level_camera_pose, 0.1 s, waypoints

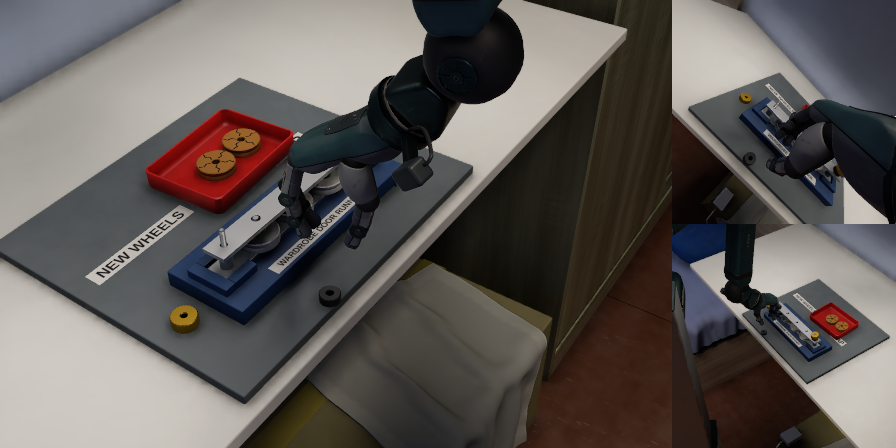R -25 548 634, -5 100 -2, -88 -3 47, 30, tips 15 24 124, 24 69 125, 6 69 125. Base. Camera 639, -2 65 76, 100 3 0
R494637409495600498412497547030t500500500i500500500m500500500 B500500500

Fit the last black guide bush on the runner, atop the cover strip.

R493648404497600502408496538030 B501500500
